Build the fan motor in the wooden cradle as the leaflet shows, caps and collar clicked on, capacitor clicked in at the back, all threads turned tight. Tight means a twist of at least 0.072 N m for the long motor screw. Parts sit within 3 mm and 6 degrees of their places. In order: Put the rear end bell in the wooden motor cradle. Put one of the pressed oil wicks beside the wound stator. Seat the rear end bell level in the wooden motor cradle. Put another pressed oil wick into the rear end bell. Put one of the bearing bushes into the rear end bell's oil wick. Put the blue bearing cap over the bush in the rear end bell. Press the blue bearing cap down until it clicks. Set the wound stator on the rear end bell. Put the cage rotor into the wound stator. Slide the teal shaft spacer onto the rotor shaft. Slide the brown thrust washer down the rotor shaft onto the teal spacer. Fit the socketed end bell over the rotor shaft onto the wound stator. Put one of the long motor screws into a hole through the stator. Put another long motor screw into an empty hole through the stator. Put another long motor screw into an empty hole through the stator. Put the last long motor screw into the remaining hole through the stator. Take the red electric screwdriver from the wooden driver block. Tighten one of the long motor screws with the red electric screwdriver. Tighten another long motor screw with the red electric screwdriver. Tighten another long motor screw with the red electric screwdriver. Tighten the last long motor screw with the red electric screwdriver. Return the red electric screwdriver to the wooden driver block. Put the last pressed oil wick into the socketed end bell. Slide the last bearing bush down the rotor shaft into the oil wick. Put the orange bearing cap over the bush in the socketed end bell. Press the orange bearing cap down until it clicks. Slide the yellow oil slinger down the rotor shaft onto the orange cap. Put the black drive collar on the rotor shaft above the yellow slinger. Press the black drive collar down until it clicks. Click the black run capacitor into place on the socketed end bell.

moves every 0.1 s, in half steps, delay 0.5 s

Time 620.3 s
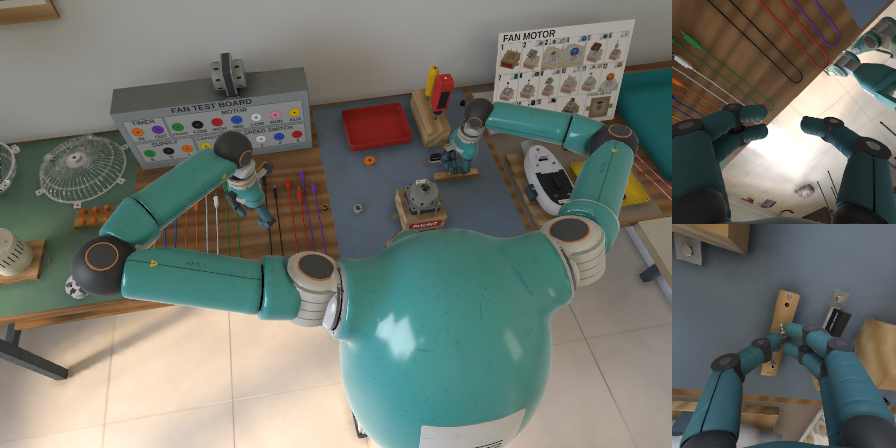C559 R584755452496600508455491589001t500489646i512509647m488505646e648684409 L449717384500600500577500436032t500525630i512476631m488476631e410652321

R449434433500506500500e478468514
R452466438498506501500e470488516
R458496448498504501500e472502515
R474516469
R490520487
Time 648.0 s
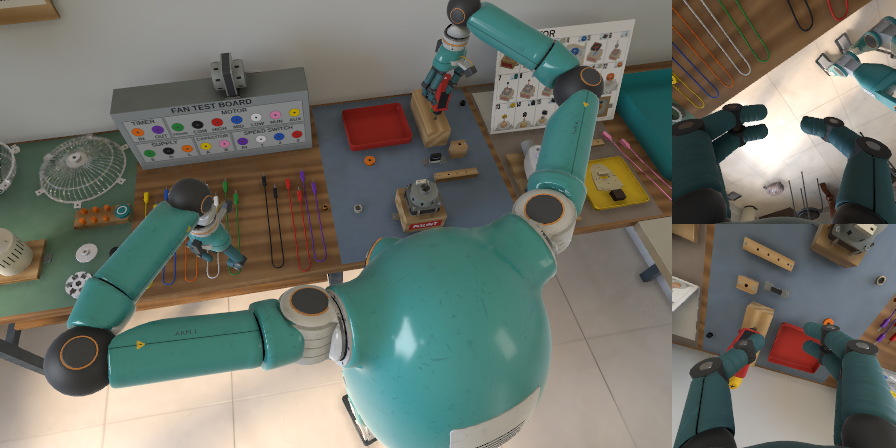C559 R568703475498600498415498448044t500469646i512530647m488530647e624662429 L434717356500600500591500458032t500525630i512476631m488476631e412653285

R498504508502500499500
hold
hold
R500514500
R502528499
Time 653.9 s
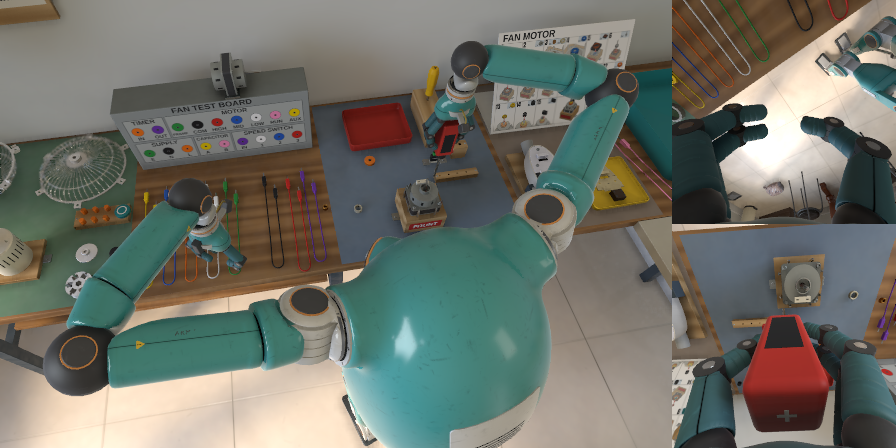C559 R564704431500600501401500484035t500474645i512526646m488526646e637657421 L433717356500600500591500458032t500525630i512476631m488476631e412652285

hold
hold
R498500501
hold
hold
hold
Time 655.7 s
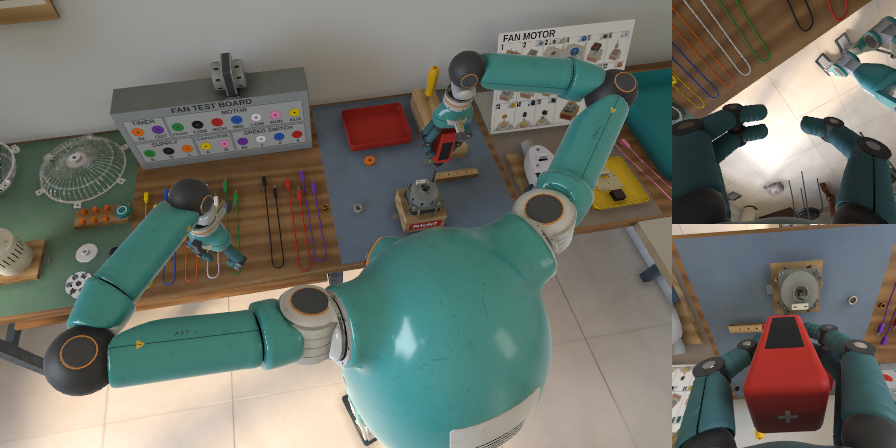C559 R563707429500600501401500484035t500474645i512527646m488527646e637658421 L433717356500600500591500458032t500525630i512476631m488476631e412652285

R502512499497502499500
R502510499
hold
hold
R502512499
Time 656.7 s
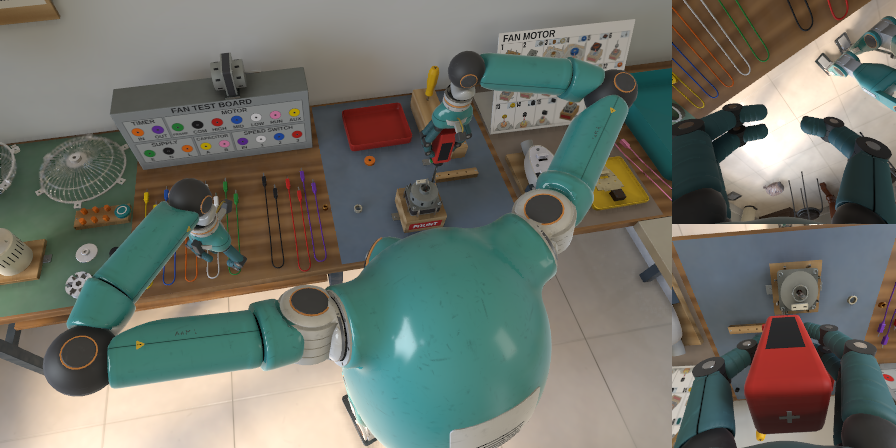C559 R563708429499600500401500485035t500475645i512527646m488527646e637658421 L433717356500600500591500458032t500525630i512476631m488476631e412653285

R502512499
hold
hold
R501512502
R500512500500502500500
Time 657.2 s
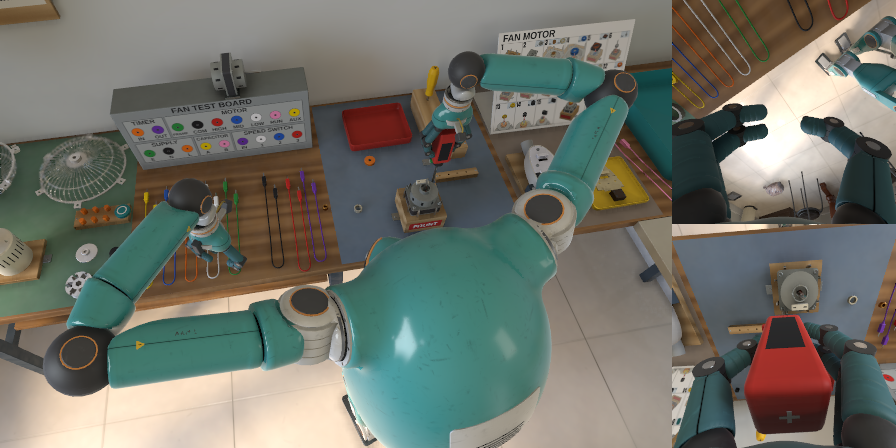C559 R563708429499600500401500485035t500475645i512527646m488527646e637658421 L433717356500600500591500458032t500525630i512476631m488476631e412653285

hold
R502512499
hold
hold
hold
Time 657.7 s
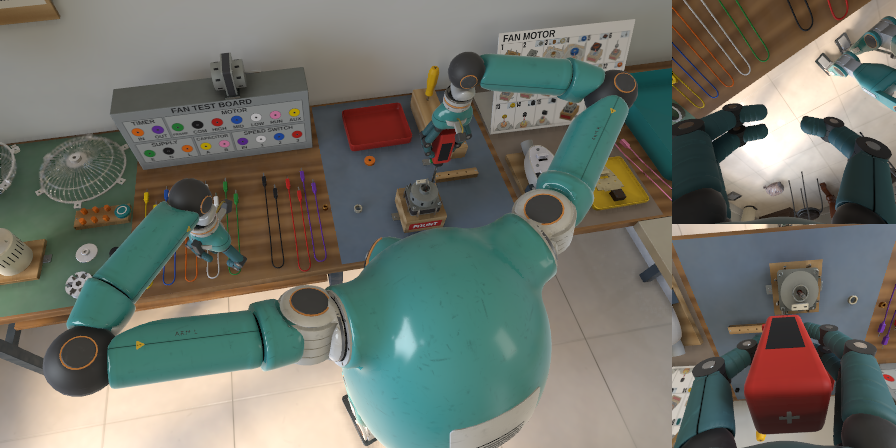C559 R563708429499600501401499485035t500475645i512527646m488527646e637658421 L433717356500600500591500458032t500525630i512476631m488476631e412652285

hold
R500512500
R500498500500500500500
hold
hold
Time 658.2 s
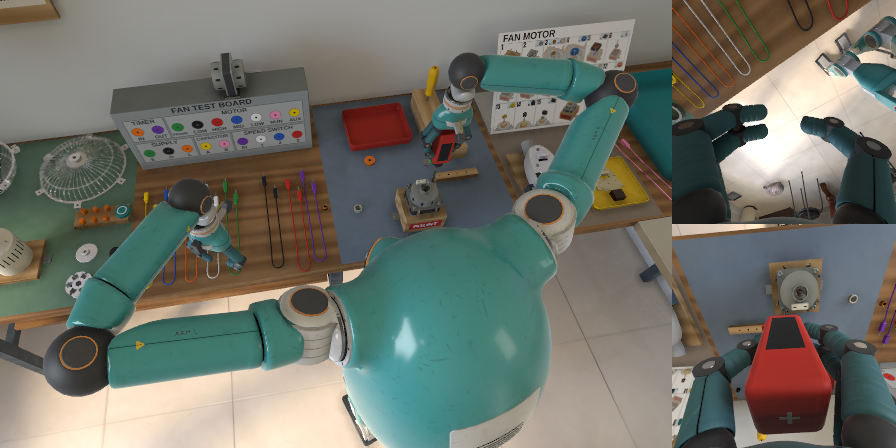C559 R563708429499600501401499486035t500475645i512527646m488527646e637658421 L433717356500600500591500458032t500525630i512476631m488476631e412652285

hold
hold
hold
hold
R500500500500496500500
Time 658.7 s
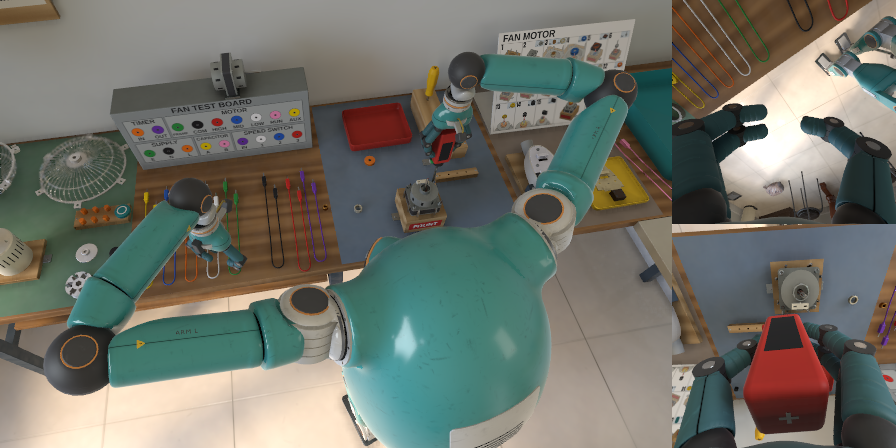C559 R563708430499600501401500484035t500474645i512526646m488527646e637658421 L434717356500600500591500458032t500525630i512476631m488476631e412653285

R500498500500492500500
R500492500500494500500
R497482502
R479474508
R459474514t500534484i500469488
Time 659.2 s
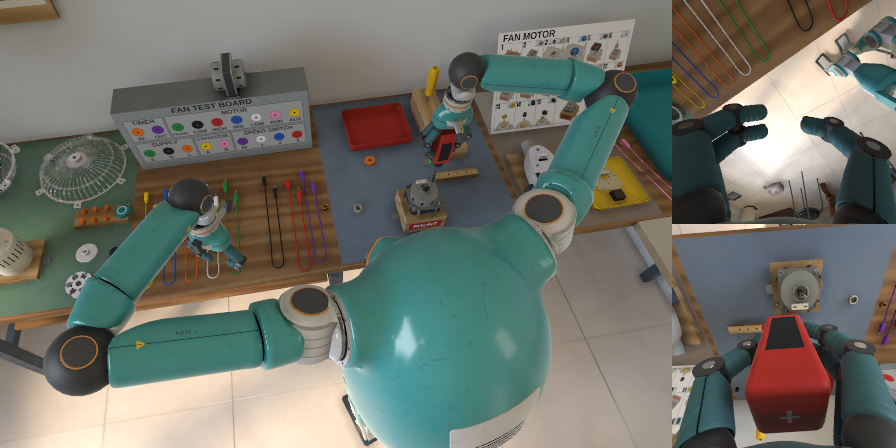C559 R563708429499600501401500484035t500475645i512527647m488527646e637658421 L433717356500600500591500458032t500525630i512476631m488476631e412652285

R440484502
R432496486
R445502475
R466502476499500503500
R486502485
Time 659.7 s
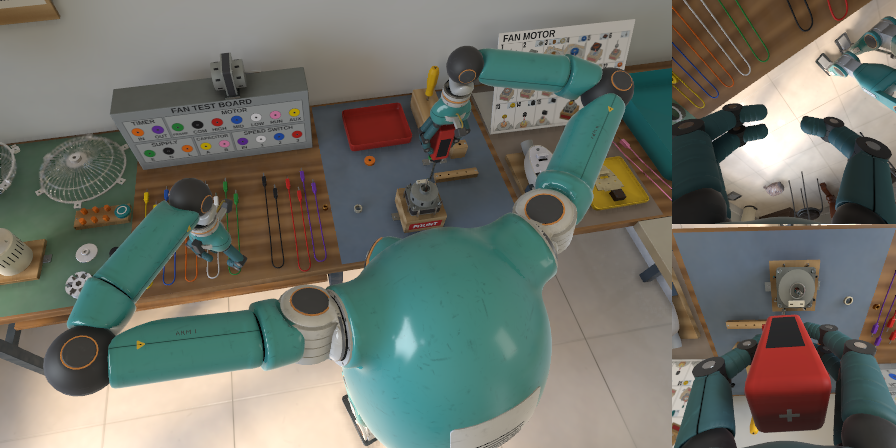C559 R560705431499600501402499481035t500475645i512527647m488527646e635658422 L434717356500600500591500458032t500525630i512476631m488476631e412652285

R496500493
R499500498500500500500
R500498500
R500500500
R499504498
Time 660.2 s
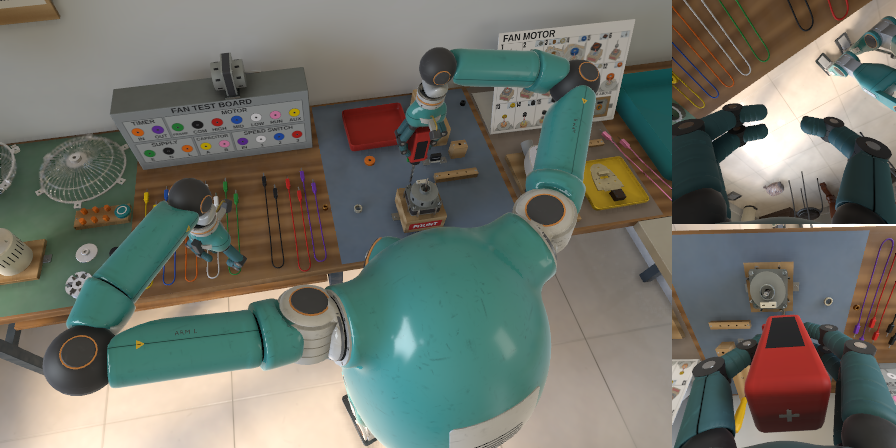C559 R547704427499600501402499481035t500475645i512527647m488527646e621658429 L433717356500600500591500458032t500525630i512476631m488476631e412652285

R498510497
R496512498
R497512499
R500512500
R502514499
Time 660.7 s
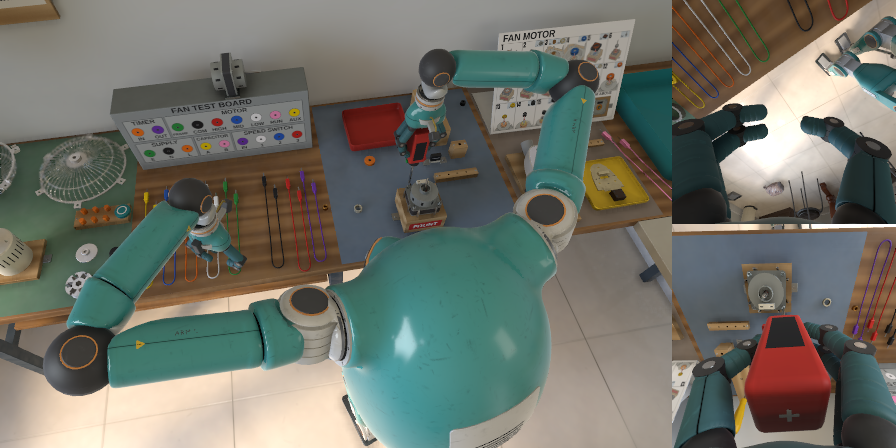C559 R547704427499600501402499481035t500474645i512527647m488527646e621659430 L433717356500600500591500458032t500525630i512476631m488476631e412652285

hold
R501514502
R501514502
hold
R502512499497502499500
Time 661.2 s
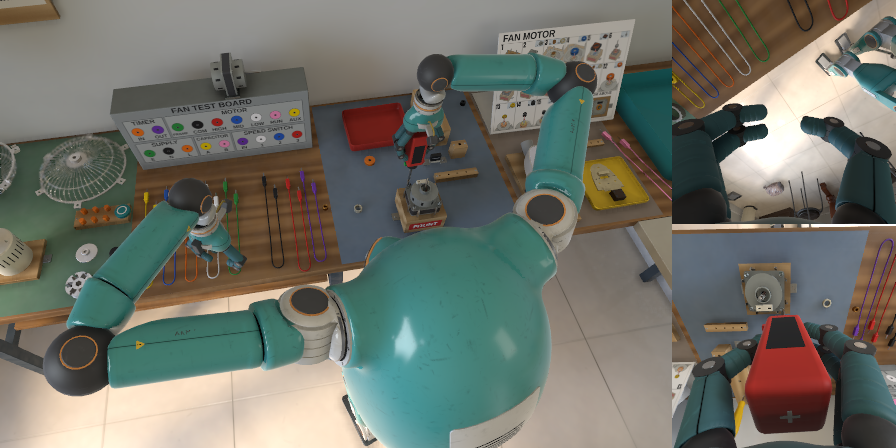C559 R546707426498600501402499481035t500475645i512527647m488527646e620660430 L433717356500600500591500458032t500525630i512476631m488476631e412652285

hold
hold
hold
R503510501500500500500
hold
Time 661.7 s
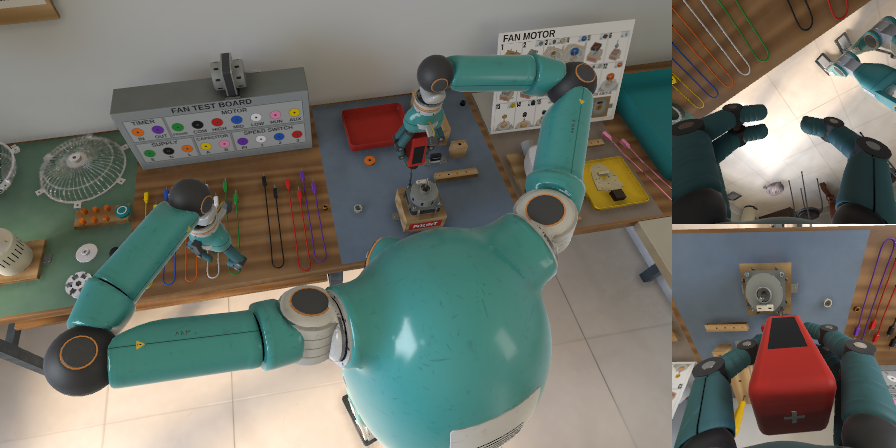C559 R546707426499600501402499481035t500475644i512527647m488527646e620660430 L434717356500600500591500458032t500525630i512476631m488476631e412653285

R500512500
hold
Rt500533485m500469487
hold
hold
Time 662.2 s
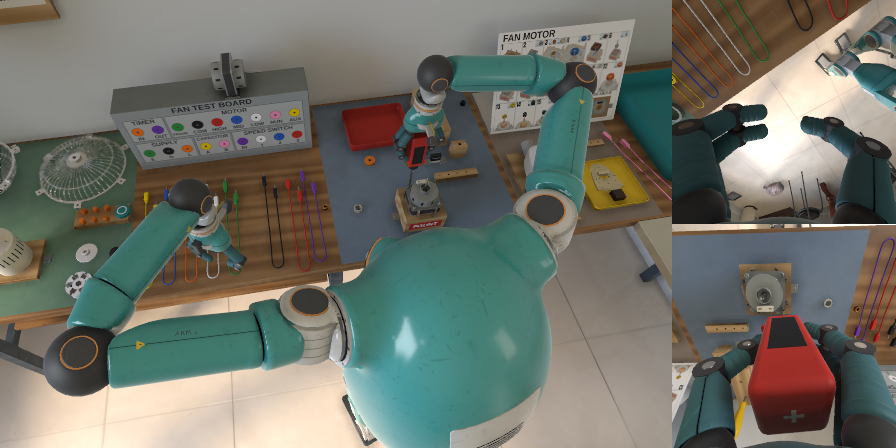C559 R546707426499600501402499481035t500475644i512527647m488527646e620660430 L434717356500600500591500458032t500525630i512476631m488476631e412653285

R498512501498502501500
hold
hold
R503510501
R502510499
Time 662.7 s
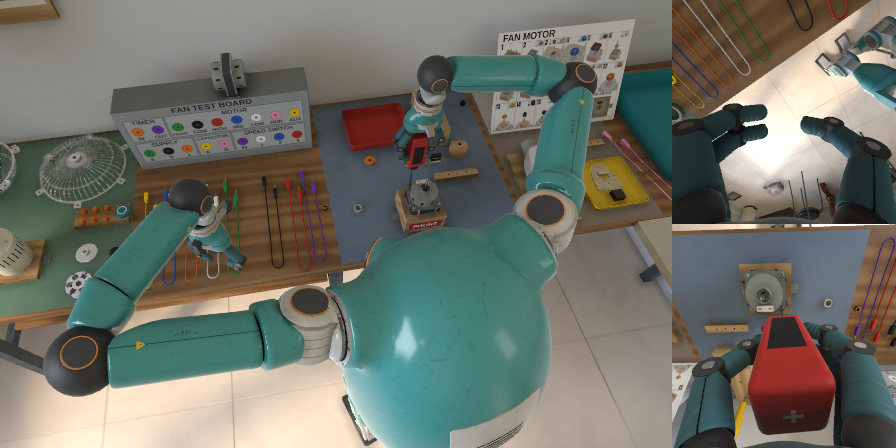C559 R547707426499600501402499481035t500475644i512527647m488527646e621660430 L434717356500600500591500458032t500525630i512476631m488476631e412652285

R500510500
hold
R500512500
R500512500500502500500
hold
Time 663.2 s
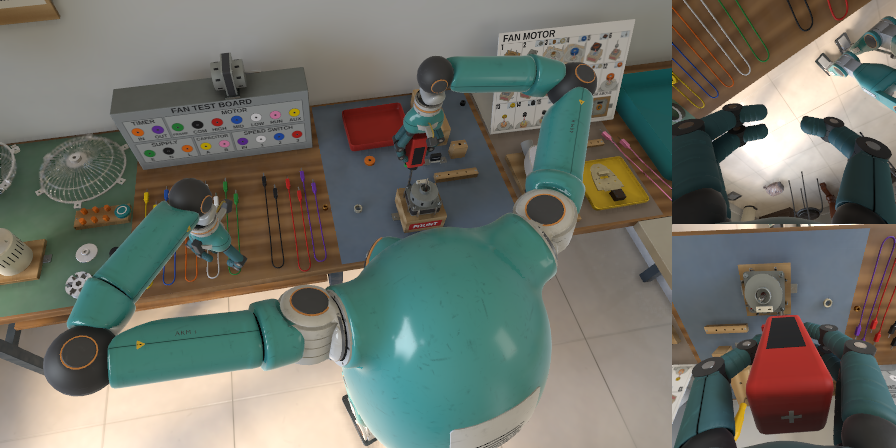C559 R546708426498600501402499482035t500474644i512527647m488527646e621660430 L434717356500600500591500458032t500525630i512476631m488476631e412652285

hold
R501512502
hold
R500512500
hold
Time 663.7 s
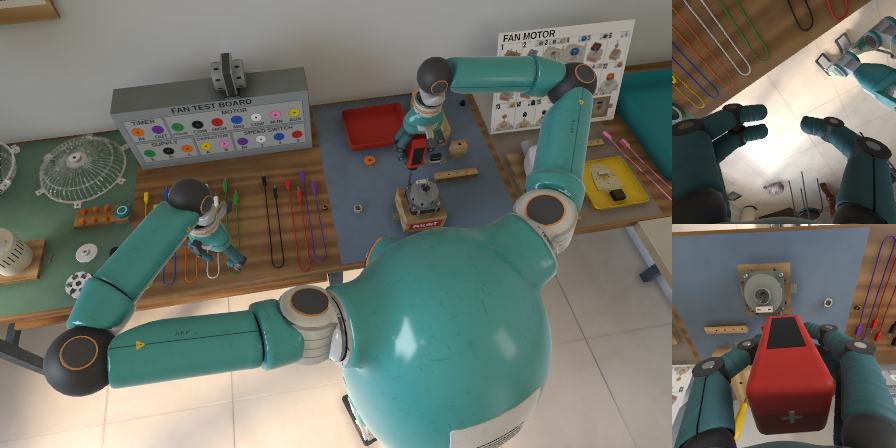C559 R546708426498600501402499483035t500475644i512527647m488527646e621660430 L434717356500600500591500458032t500525630i512476631m488476631e412652285

hold
R500512500
R500498500500500500500
hold
hold
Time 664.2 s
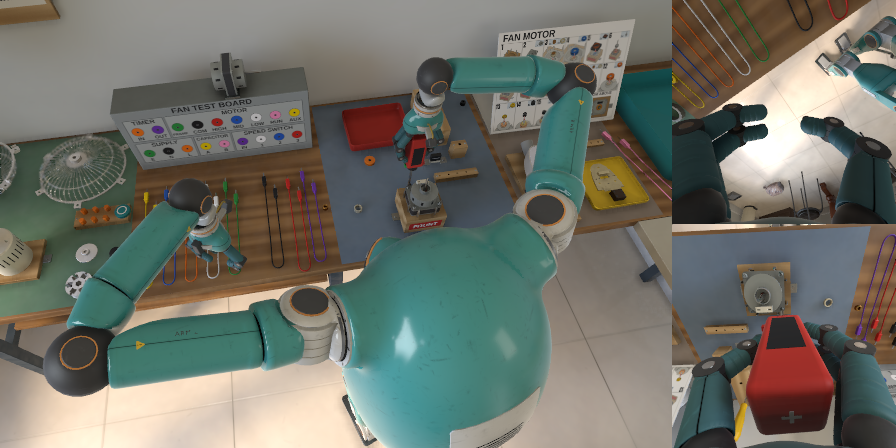C559 R546708426498600501401499483035t500474644i512527647m488527646e621661430 L434717356500600500591500458032t500525630i512476631m488476631e412652285

hold
hold
hold
hold
R500500500500496500500
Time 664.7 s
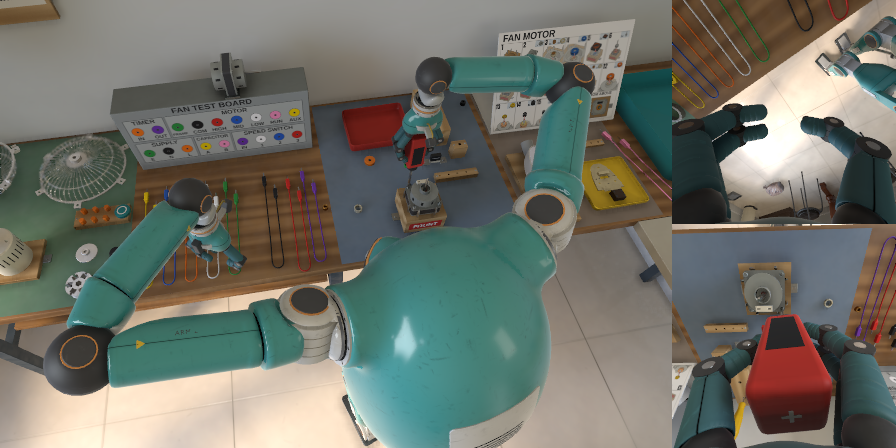C559 R546708426499600501402499481035t500474644i512526647m488527646e620661430 L433717356500600500591500458032t500525630i512476631m488476631e412653285

R500498500500492500500
R500492500499494503500
R499482498
R493474481498500501500
R491474459497500502500
